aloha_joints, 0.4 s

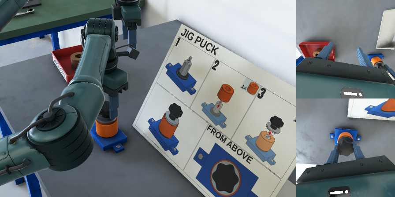R joints 106 -4 -87 75 -75 96 -145, 419 98 941, 0 0 -100, 70 -71 0, 41. L joints 126 50 -112 79 -70 100 -147, 499 341 1000, 0 0 -100, 12 -99 0, 74. Torso joints 252. Base. Camera 416 -657 1520, 11 80 -59, 99 -13 2
[2.195, 0.871, -1.954, 1.374, -1.214, 1.752, -2.561, 0.67, 1.846, -0.062, -1.515, 1.302, -1.312, 1.682, -2.531, 0.38, 0.252, 0.000, 0.000, 0.000]

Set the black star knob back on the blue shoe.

[2.194, 0.870, -1.954, 1.370, -1.213, 1.753, -2.563, 0.67, 1.856, -0.061, -1.538, 1.303, -1.296, 1.663, -2.207, 0.29, 0.251, 0.000, 0.000, 0.000]
